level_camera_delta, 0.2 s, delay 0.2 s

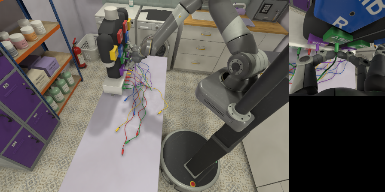R -96 668 930, -55 66 51, 12 -54 83, 3, tips 0 -16 157, 30 123 159, 0 10 159, -30 120 161. Base. Camera 887, 3 76 64, 100 -3 0

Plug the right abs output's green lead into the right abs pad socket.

R498499500500500500497t500515492i500487510m500478486r500489508 B500500500
